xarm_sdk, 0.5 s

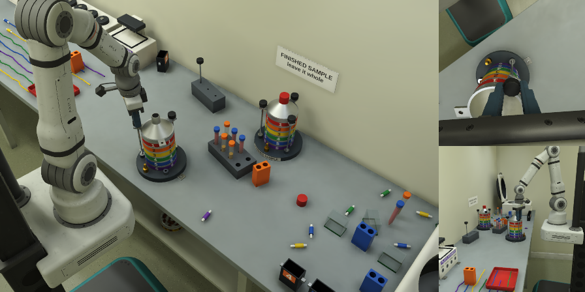R 350 138 194, 2 -1 -100, 36 93 -1, 25. Base. Camera -170 -842 1203, 46 51 -72, 75 -67 0
arm.set_servo_cartesian([349.5, 138.2, 194.2, -179.6, 1.2, 158.7])
arm.set_gripper_position(190)
base.move(0.0, 0.0, 0.0)

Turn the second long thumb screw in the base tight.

arm.set_servo_cartesian([349.8, 138.3, 194.1, -179.5, 1.2, 93.0])
arm.set_gripper_position(124)
base.move(0.1, 0.0, 0.0)
